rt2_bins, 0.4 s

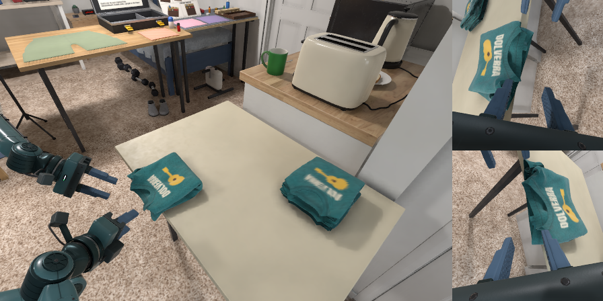R 434 -65 24, 70 46 -55, 63 -5 77, 42. L 437 74 25, 63 -56 -54, -63 5 -77, 45. Base. Camera 406 -451 553, 50 55 -67, 75 -66 3

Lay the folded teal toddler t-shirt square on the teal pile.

0 129 118 118 126 104 130 70 132 141 119 126 106 130 70 128 128 128
